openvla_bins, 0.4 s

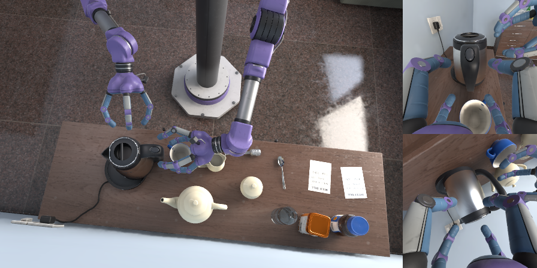R -269 -46 1089, 1 96 28, 25 27 -93, 89, tips 0 -54 179, 54 0 179, 0 54 179, -54 0 179. L -125 70 1107, -94 16 29, -28 -85 -44, 119, tips 0 70 179, 71 0 179, 0 -69 179, -69 0 178. Camera 1232, 1 -29 -96

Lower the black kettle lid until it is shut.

150 130 142 114 99 131 116 128 128 128 128 128 128 128 128 128 128 128 128 157 126 116 128 136 136 156 128 128 128 128 128 128 128 128 128 128 128 128
